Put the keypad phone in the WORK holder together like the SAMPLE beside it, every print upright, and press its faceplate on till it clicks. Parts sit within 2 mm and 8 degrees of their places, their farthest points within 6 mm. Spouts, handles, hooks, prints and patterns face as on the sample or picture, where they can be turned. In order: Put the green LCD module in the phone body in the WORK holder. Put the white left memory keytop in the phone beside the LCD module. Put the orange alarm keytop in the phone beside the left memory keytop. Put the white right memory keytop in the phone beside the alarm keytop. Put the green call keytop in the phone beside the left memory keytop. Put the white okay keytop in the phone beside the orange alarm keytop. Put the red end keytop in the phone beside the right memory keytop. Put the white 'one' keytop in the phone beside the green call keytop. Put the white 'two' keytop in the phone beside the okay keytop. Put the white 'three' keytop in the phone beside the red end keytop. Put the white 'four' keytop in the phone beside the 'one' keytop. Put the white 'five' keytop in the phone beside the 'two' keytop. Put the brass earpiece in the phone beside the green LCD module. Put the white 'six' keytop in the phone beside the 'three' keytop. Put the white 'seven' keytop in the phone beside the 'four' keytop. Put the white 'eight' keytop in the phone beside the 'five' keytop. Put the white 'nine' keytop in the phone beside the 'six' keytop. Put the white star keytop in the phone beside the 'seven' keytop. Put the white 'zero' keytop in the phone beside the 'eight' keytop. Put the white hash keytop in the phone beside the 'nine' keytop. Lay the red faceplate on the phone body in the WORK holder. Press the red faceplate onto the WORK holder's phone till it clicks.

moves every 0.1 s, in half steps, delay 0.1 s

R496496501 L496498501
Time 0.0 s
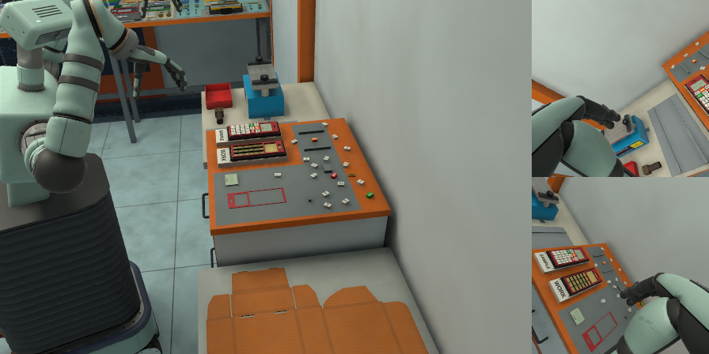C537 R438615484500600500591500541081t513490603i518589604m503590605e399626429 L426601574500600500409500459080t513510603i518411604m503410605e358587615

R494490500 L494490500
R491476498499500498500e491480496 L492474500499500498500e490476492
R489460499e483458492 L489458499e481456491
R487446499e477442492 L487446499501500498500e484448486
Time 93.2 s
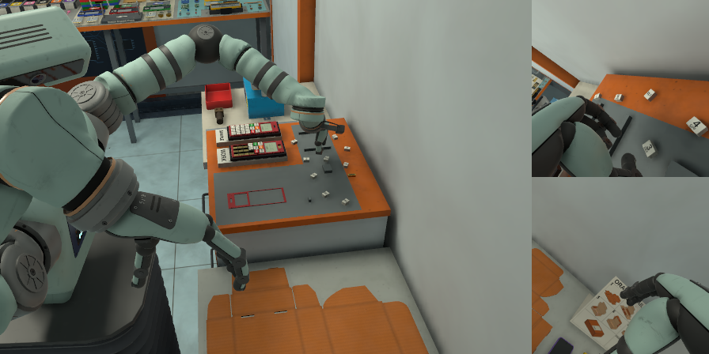C537 R478590330500600500600500502081t513490603i518589604m503590605e406591296 L532679516504600499469500405013t514479590i514442592m505464562e460605523

hold
L498500501
hold
hold
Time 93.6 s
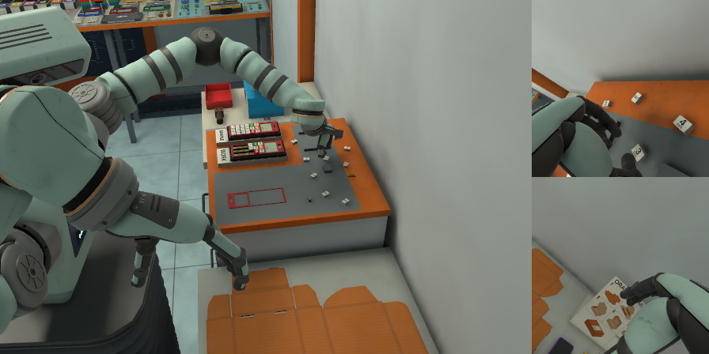C537 R478590330500600500600500502081t513490603i518589604m503590605e406591296 L534681516505600499462500408013t514479590i514442592m505464562e460607524

L498504501
L498512499
L499514498
L499514498
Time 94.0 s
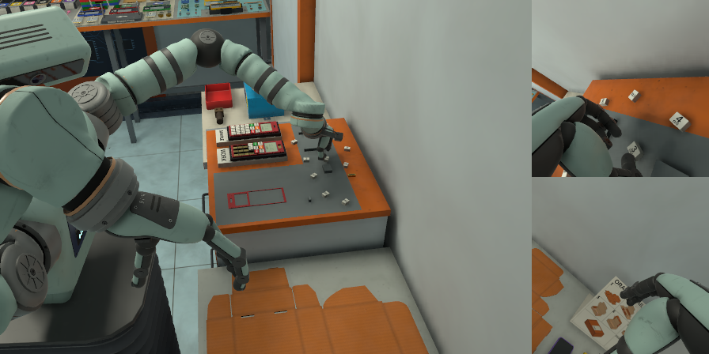C537 R478590330500600500600500502081t513490603i518589604m503590605e406591296 L534683516505600498462500408013t514479590i514442592m505464562e461608524

L498512501
L496508501
hold
L498500501
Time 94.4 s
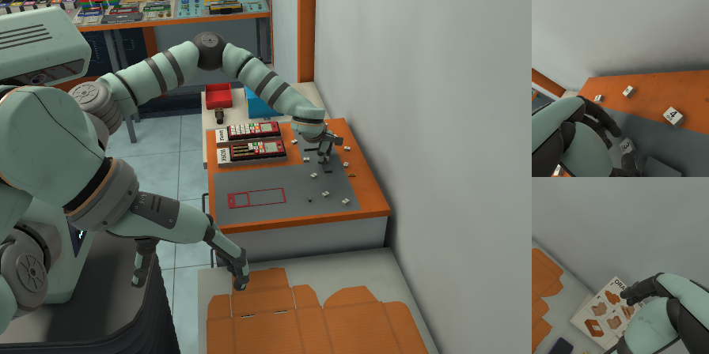C537 R478590330500600500600500502081t513490603i518589604m503590605e406591296 L534686515505600498462500407013t514479590i514442592m505464562e462609523

hold
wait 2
Lt500495500i500505500
hold
Li500505500
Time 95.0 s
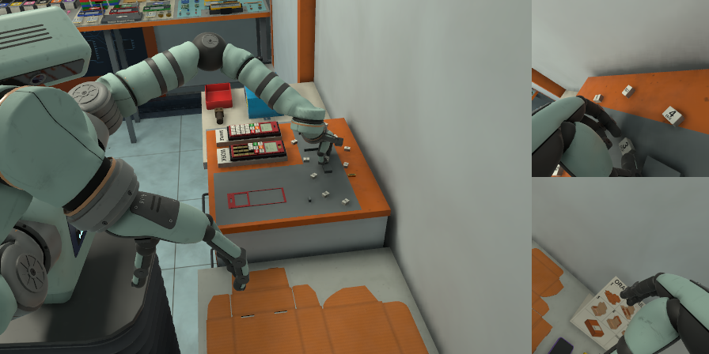C537 R478590330500600500600500502081t513490603i518589604m503590605e406591296 L534686515505600498462500407012t514478590i514443592m505464562e462610523

L498496501500498500500i501505500
Li501505500
Lt500499500i501505500
Lt500501500i500501499
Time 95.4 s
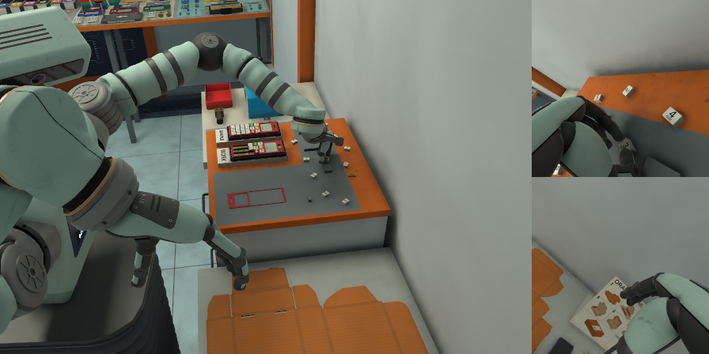C537 R478590330500600500600500502081t513490603i518589604m503590605e406591296 L534686515505600498463500407005t514474590i515449592m505464562e462610523

Lt500500499i500502498m500499499
L496496501m500500498
L496494501t500497499i500503499m500500497
L486482502499496498500i500502500
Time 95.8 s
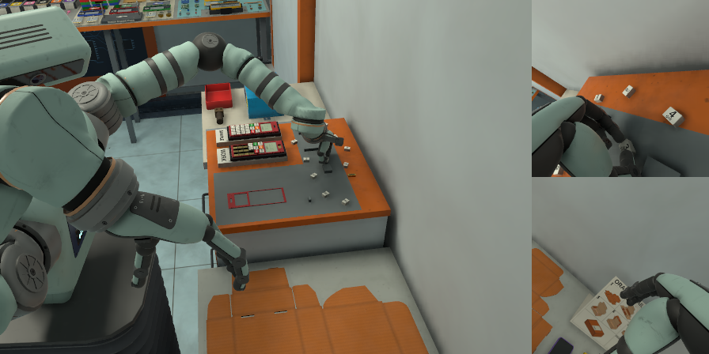C537 R478590330500600500600500502081t513490603i518589604m503590605e406591296 L534686515505600498463500407005t514475590i515451591m505463561e462610523

L468468502499492498500m500500498
L439456504499484498500t501497499m500500498
L406452506499472498500e456460536
L382458508498466499500e447466543
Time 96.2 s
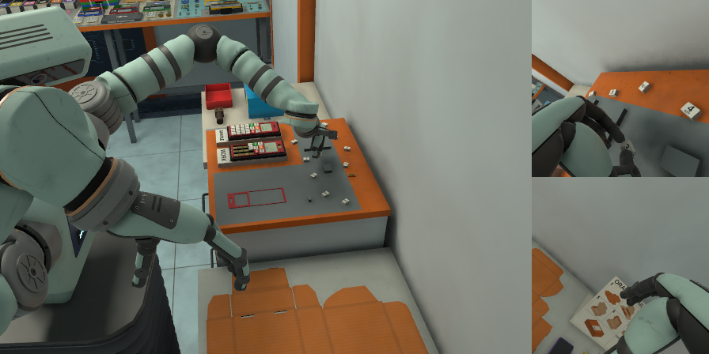C537 R478590330500600500600500502081t513490603i518589604m503590605e406591296 L527680516506600499469501405005t514474591i515450592m506464559e457604527

L372470507498462501500
L372484507500462500500
L377494506500464500500
L396506507500468500500
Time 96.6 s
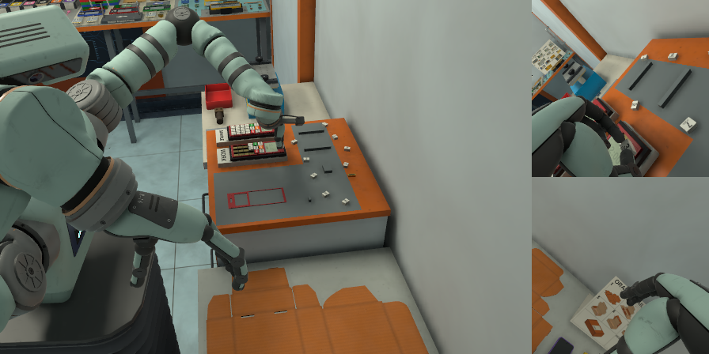C537 R478590330500600500600500502081t513490603i518589604m503590605e406591296 L501674517509600500495500400005t515474591i515450592m506464558e445597536

L427516505501478502500
L455518502501486502500
L480512501
L492506502
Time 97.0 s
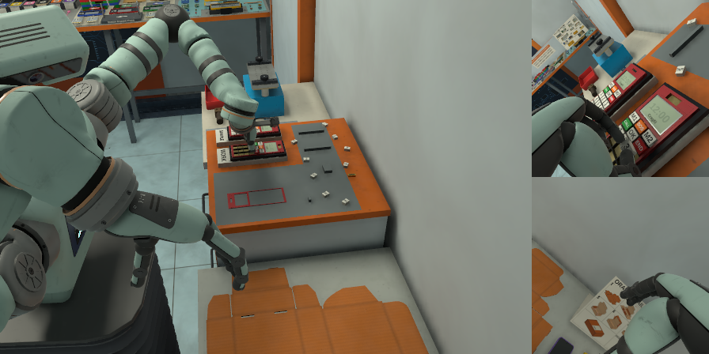C537 R478590330500600500600500502081t513490603i518589604m503590605e406591296 L484677518510600501513500401005t515474591i515450592m506464558e439598541

hold
L498498501
hold
hold
L498498501500498500500
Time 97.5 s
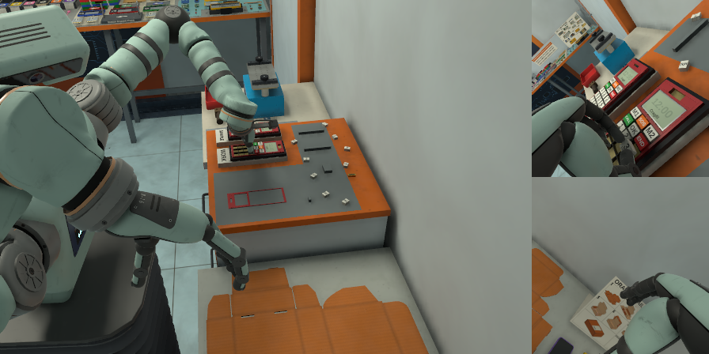C537 R478590330500600500600500502081t513490603i518589604m503590605e406591296 L483678518509600502514500401005t515474591i515450592m506464558e439598541

L501500502500496500500
L501502502
L498502501
L498502501
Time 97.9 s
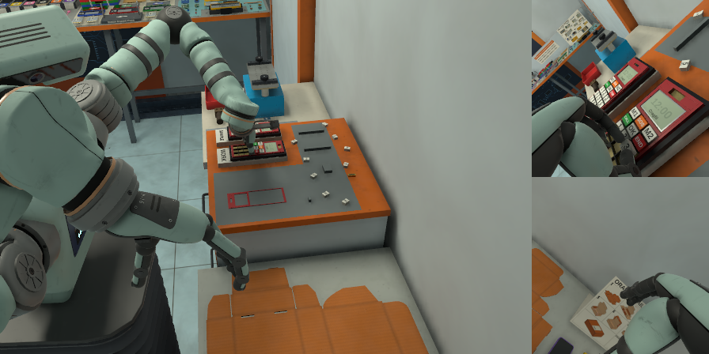C537 R478590330500600500600500502081t513490603i518589604m503590605e406591296 L484679518509600502515500401005t515474591i515450592m506464558e440599540

L498502501
L498502501
hold
L498500499
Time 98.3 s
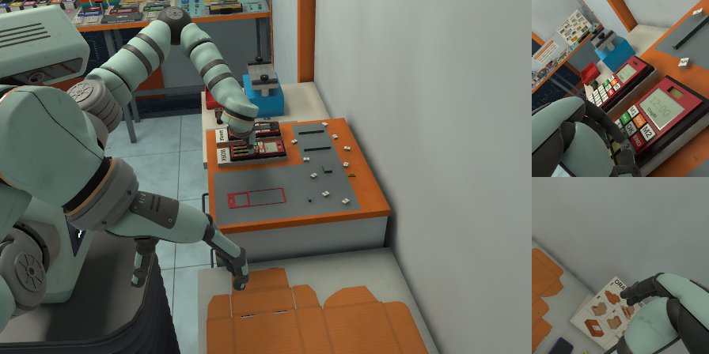C537 R478590330500600500600500502081t513490603i518589604m503590605e406591296 L484680518509600502515500401005t515474591i515450592m506464558e440599540

hold
L498498501
hold
Lt500498499
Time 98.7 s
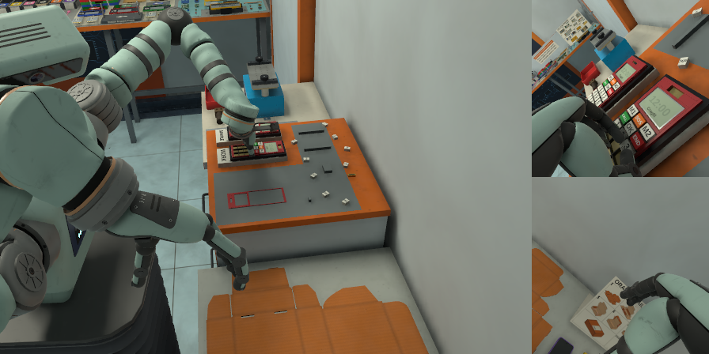C537 R478590330500600500600500502081t513490603i518589604m503590605e406591296 L484680518509600502515500401005t515474591i515450592m506464558e440599540

L498496501t500499500i500501500
L498494501t500501500i500499500
Lt500502500i500498500
L498494501t500503500i500497500
L504490499t499506501i499492500m500500502
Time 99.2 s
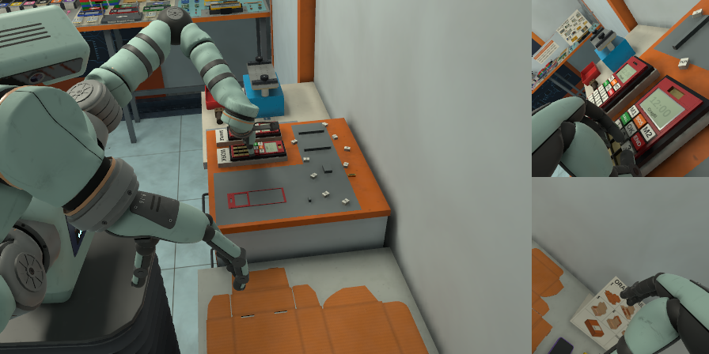C537 R478590330500600500600500502081t513490603i518589604m503590605e406591296 L484679518509600502515500401006t515475590i515449592m506464558e440599540

L514484498500504500500t499504500i499493499m500500503
L540476494500510500500t499502500m500500504
L570470490500516500500
L597478485501522502500
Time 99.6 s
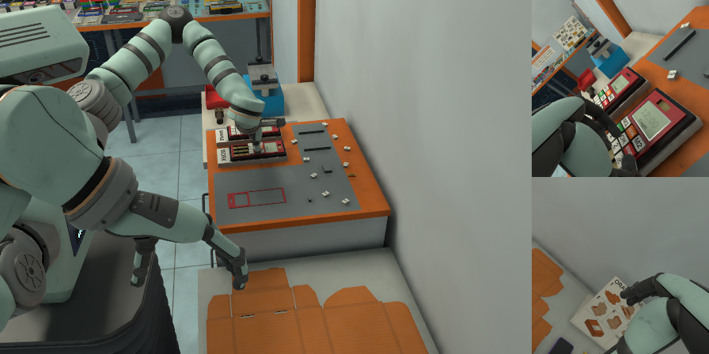C537 R478590330500600500600500502081t513490603i518589604m503590605e406591296 L491676517509600501510500401014t514479591i514442591m506464561e441598539

L615488482501526502500
L623496482500530500500
L623500482500530500500i500501500
L623506482500530500500
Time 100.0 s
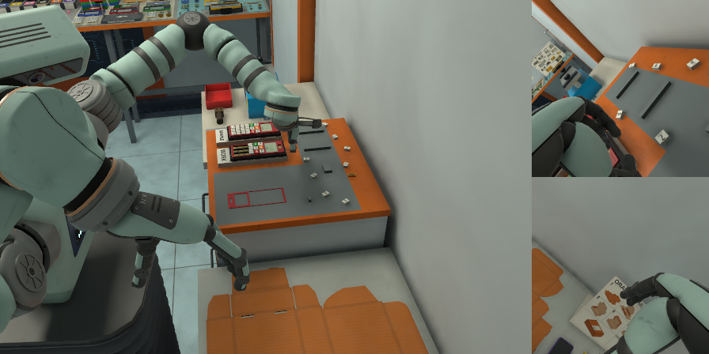C537 R478591330500600500600500502081t513490603i518589604m503590605e406591296 L516674513506600500490500401014t514479591i514442591m506464562e453599529

L619514481500528500500
L602524486499526498500
L582530489499520498500
L550522493499512498500
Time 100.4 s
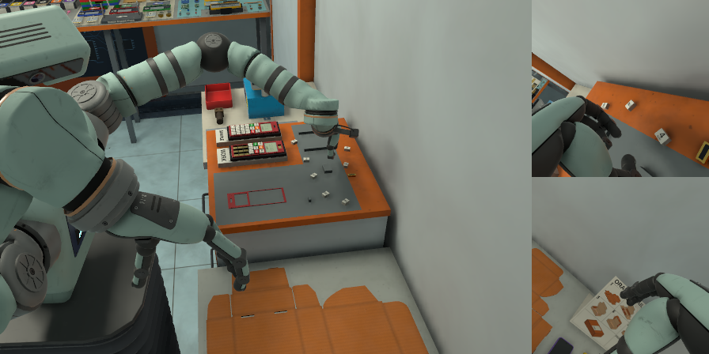C537 R478591330500600500600500502081t513490603i518589604m503590605e406591296 L541678509504600498471500404014t514479591i514443591m506464562e465607516

L524512496499508498500
L506504500
hold
hold
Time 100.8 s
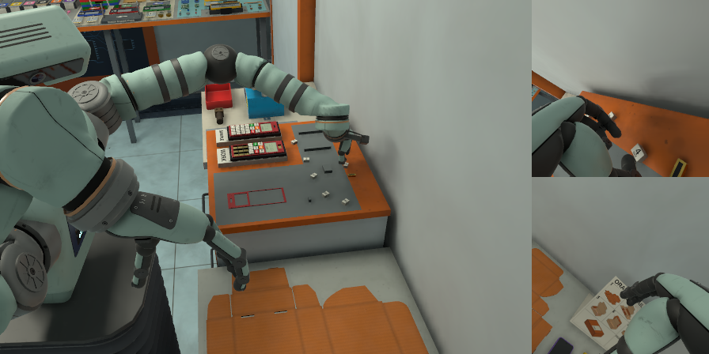C537 R478590330500600500600500502081t513490603i518589604m503590605e406591296 L546681508504600498466499406013t514479591i514443591m506464562e469613511

hold
L498506501
L498512499
L498514499
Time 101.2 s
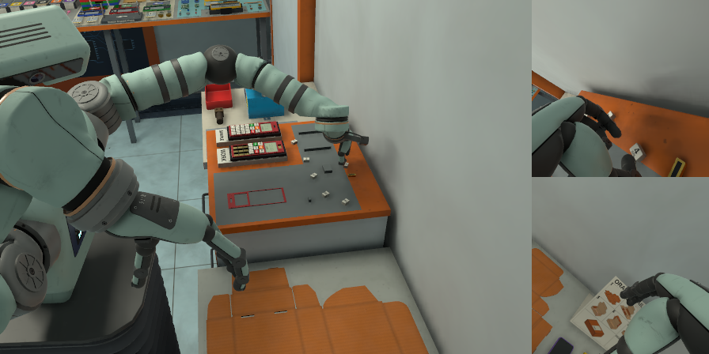C537 R478590330500600500600500502081t513490603i518589604m503590605e406591296 L546682508504600498466500406013t514479591i514443591m506464562e469613511

L498514501
L498510501
L498506501
L498504501
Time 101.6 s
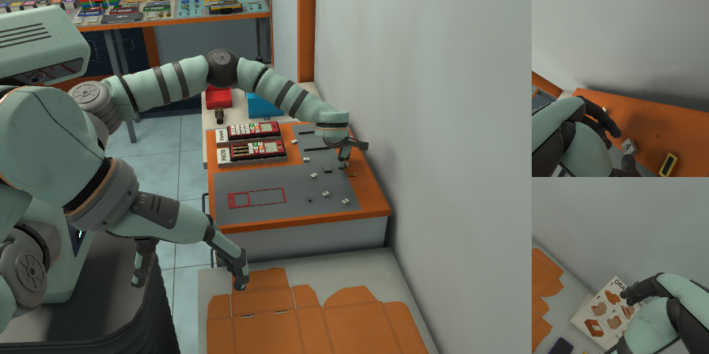C537 R478590330500600500600500502081t513490603i518589604m503590605e406591296 L546685508504600498466500406013t514479591i514443591m506464562e470615511

hold
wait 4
L497496503
hold
hold
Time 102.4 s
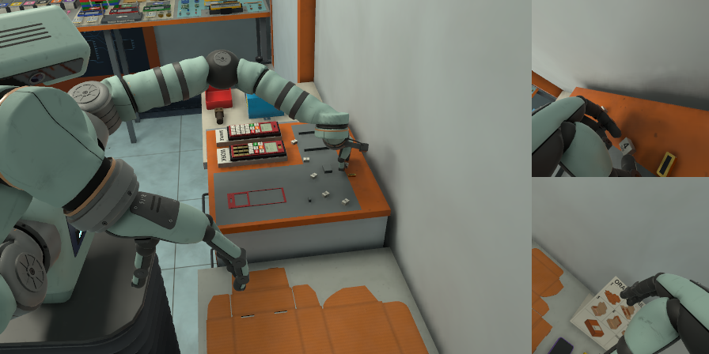C537 R478590330500600500600500502081t513490603i518589604m503590605e406591296 L546686508504600498466500406013t514479591i514443591m506464562e470616511

hold
L499498502t501495500i501505501
hold
Li501505500
L496498501i500506500
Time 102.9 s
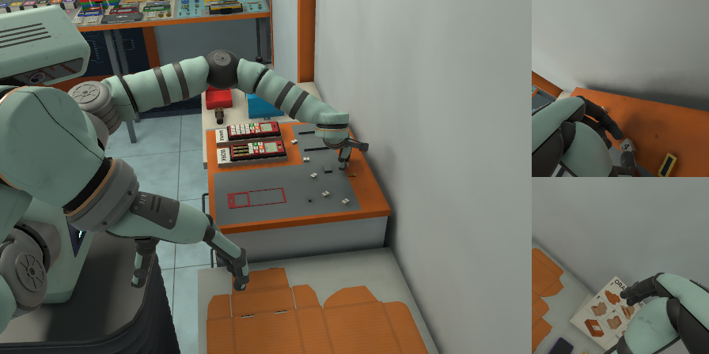C537 R478590330500600500600500502081t513490603i518589604m503590605e406591296 L546686508504600498466500406008t514476591i515447592m506464562e470616511

Lt500498500i500506500
Li500505500
Lt500501499i500501499
Lt500499498i500502498m500500498
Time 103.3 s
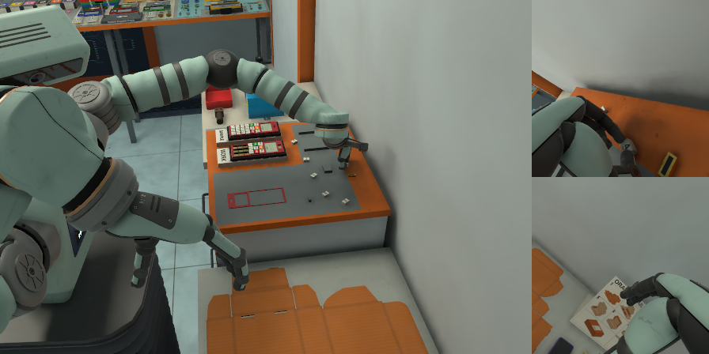C537 R478590330500600500600500502081t513490603i518589604m503590605e406591296 L546686508505600498466500406005t514475591i515451593m506464562e470616511

Lt501498498i501503498
Lt501497499m500500497
hold
Lt500498499m500500498
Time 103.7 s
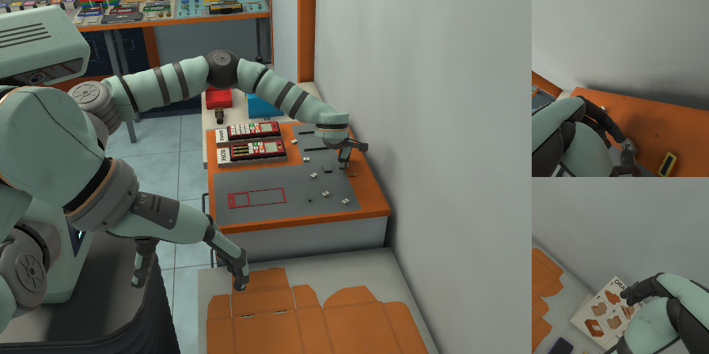C537 R478590330500600500600500502081t513490603i518589604m503590605e406591296 L546686508504600498466500406005t515475590i516451592m506464559e470616511

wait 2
L498496501
L496494501
L489484505499498498500
L475472509499494498500
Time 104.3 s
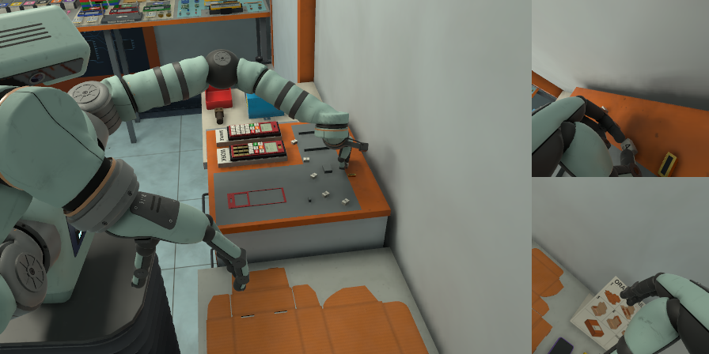C537 R478590330500600500600500502081t513490603i518589604m503590605e406591296 L546686508504600498466500406005t515475591i516451592m506464558e470616511

L452462513500490500500
L425454520500486500500
L404456527499480498500
L389466533499476498500
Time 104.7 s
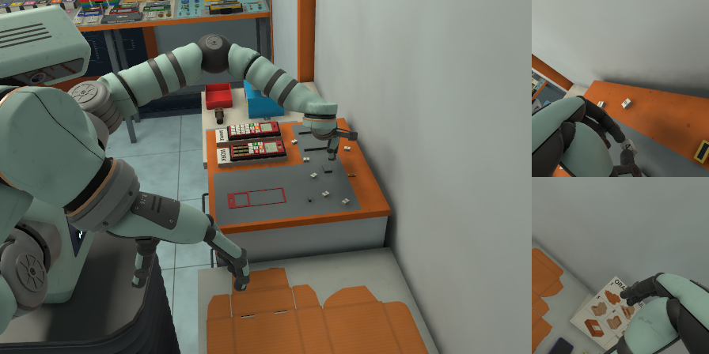C537 R478590330500600500600500502081t513490603i518589604m503590605e406591296 L536679511506600498473500404005t515475591i516451592m506464558e464607519

L381478534500476500500
L379488534499476502500
L381496534499476502500
L381498534500474500500
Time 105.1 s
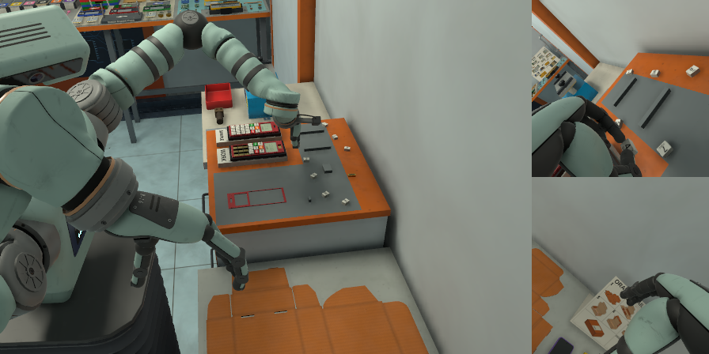C537 R478590330500600500600500502081t513490603i518589604m503590605e406591296 L511674518508600499490500400005t515475591i516451592m506464558e449598533

L386500532500476500500
L396502528500478500500
L415508522501482502500
L440516516501488502500
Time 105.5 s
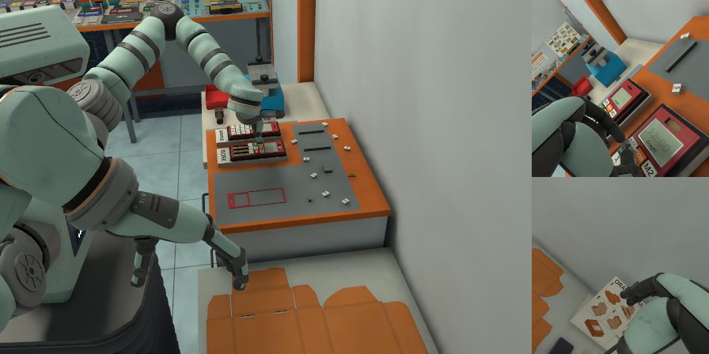C537 R478590330500600500600500502081t513490603i518589604m503590605e406591296 L487674524510600500508500400005t515475591i516451592m506464558e434597543

L467516509501492502500
L486510504
L494506502
hold
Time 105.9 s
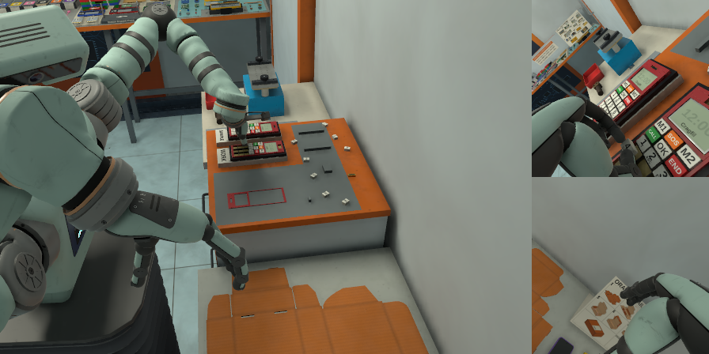C537 R478590330500600500600500502081t513490603i518589604m503590605e406591296 L479677526509600501514500401005t515475591i516451592m506464558e430599545

hold
L498496501
hold
hold
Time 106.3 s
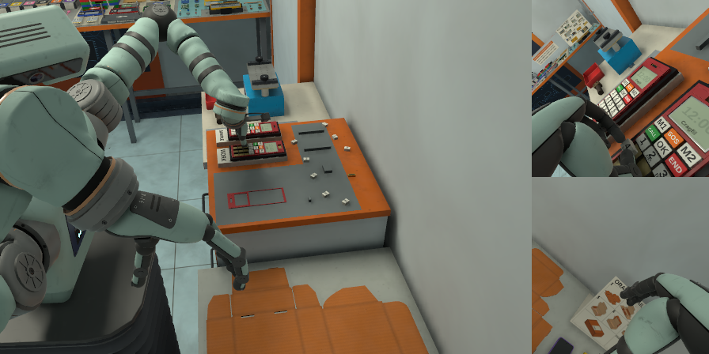C537 R478590330500600500600500502081t513490603i518589604m503590605e406591296 L479678526509600501514500401005t515475591i516451592m506464558e430599546

hold
L500498500
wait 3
L498498501
L498500501500502500500
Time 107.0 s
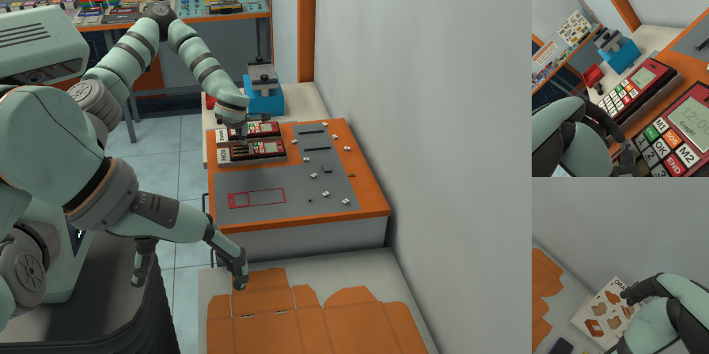C537 R478590330500600500600500502081t513490603i518589604m503590605e406591296 L479678526509600501514500401005t515475591i516451592m506464558e430599545

L498502501
L498504501
L498504501
L498506501
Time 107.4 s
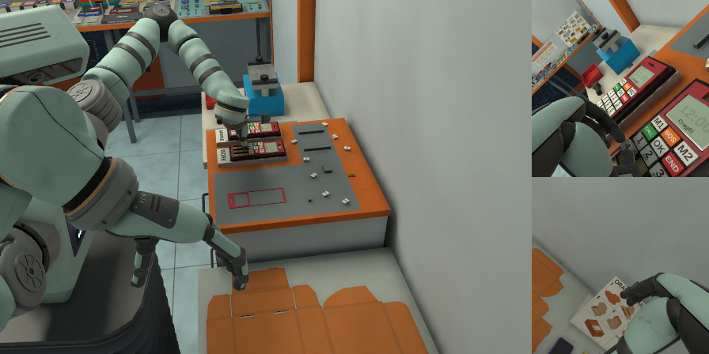C537 R478590330500600500600500502081t513490603i518589604m503590605e406591296 L479679526509600501513500401005t515475591i516451592m506464558e431599545

L498504501
L498502501
hold
hold
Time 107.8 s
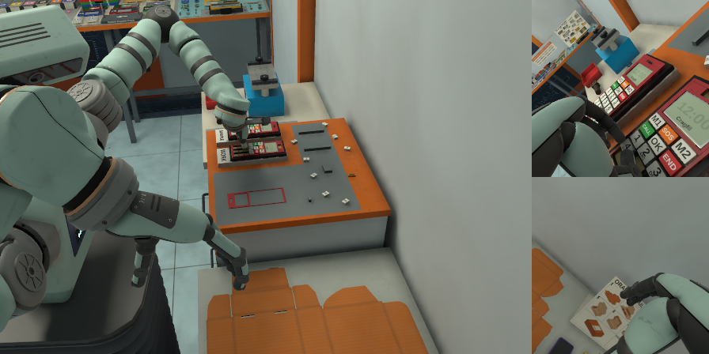C537 R478590330500600500600500502081t513490603i518589604m503590605e406591296 L479680526509600501513500401005t515475590i516451592m506464558e431600545

hold
Lt500499499i500502499
L498496501t499500500i500501500
Lt500501500i500499500
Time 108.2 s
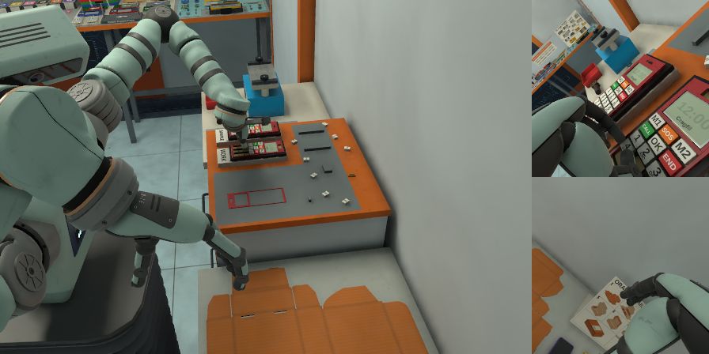C537 R478590330500600500600500502081t513490603i518589604m503590605e406591296 L479680526509600501513500401005t515475590i515451592m506464558e431600545

L498494501t500502500i500498500
L502488501500498500500t500503500i500497500
L514482505500492500500t500503500i499494500m500500502
L541474514500480500500t500501500m500500503
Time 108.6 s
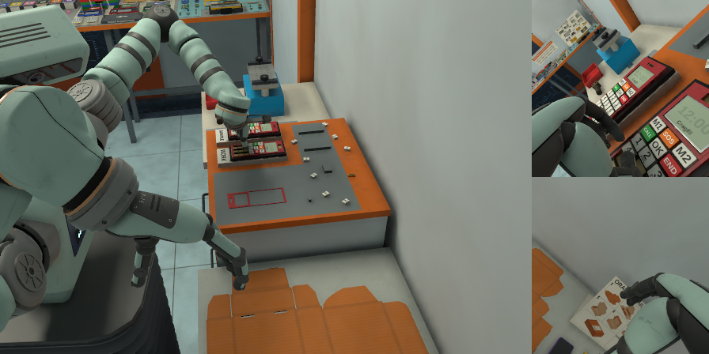C537 R478590330500600500600500502081t513490603i518589604m503590605e406591296 L480679527509600501515500401008t515477590i515449592m506464558e431599545

L570470523499466502500m500500503
L595486531499454502500t500499500m500500503
L609506535501446502500
L599522532501450502500
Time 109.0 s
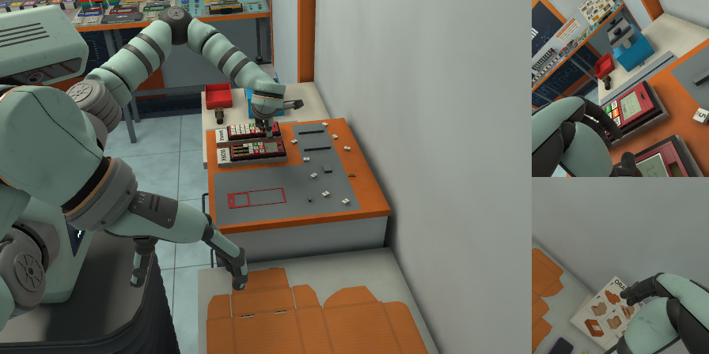C537 R478590330500600500600500502081t513490603i518589604m503590605e406591296 L497675532506600503543500410011t515478590i515444592m506464562e441599539

L579528527500460500500
L548522518499476498500
L521510509499488498500
L505502505
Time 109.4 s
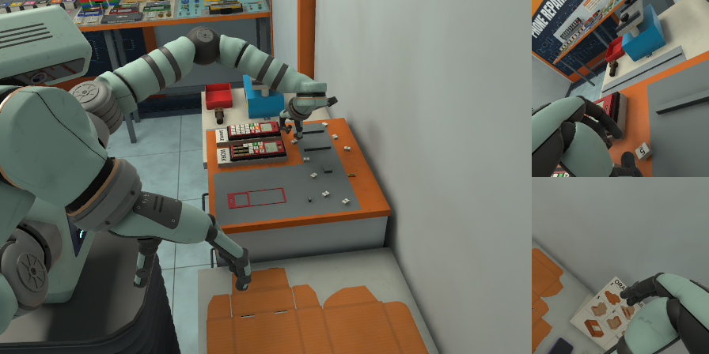C537 R479590330500600500600500502081t513490603i518589604m503590605e406591296 L512681537503600503565500424010t515477590i515444592m506464562e457608528

L499498502501500498500
L498498501
hold
L498500501
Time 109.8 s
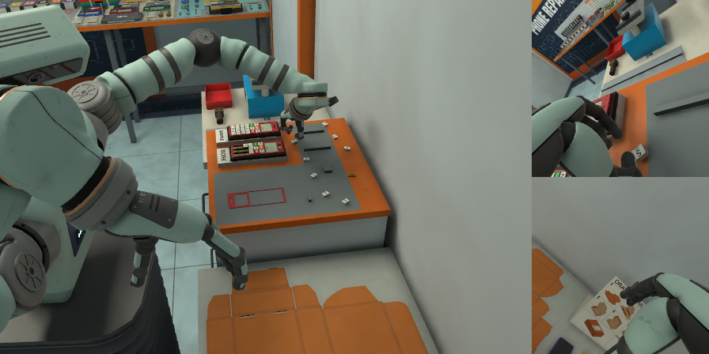C537 R478590330500600500600500502081t513490603i518589604m503590605e406591296 L513681538504600503565500424010t515477590i515444592m506464562e458609527

L498504501
L500510500500502500500
L500514500
L498514501
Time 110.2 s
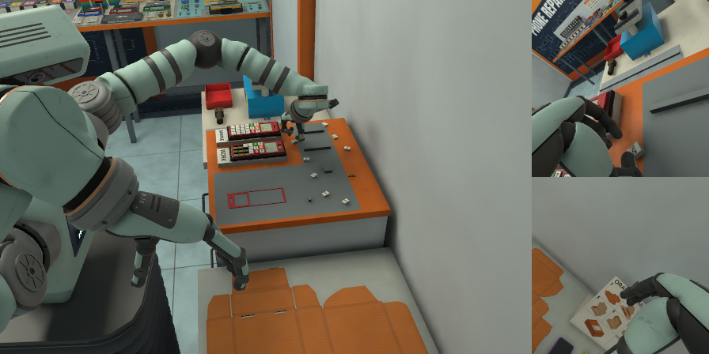C537 R478590330500600500600500502081t513490603i518589604m503590605e406591296 L513683537504600503565500424010t515477590i515444592m506464562e459610527

L498512501
L498508501
hold
L498500501
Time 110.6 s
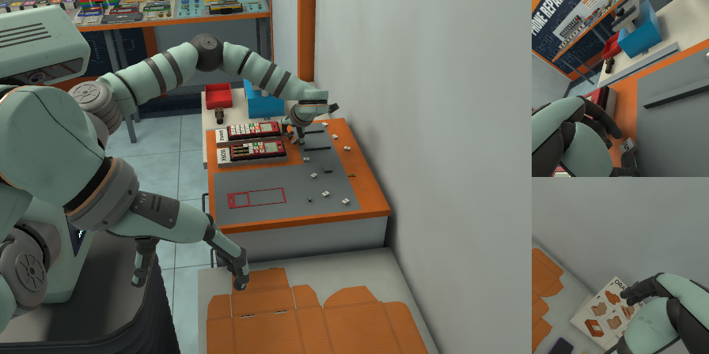C537 R478590330500600500600500502081t513490603i518589604m503590605e406591296 L513686538504600503565500424010t515477590i515444592m506464562e459612527

hold
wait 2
Lt500495500i501506500
hold
hold
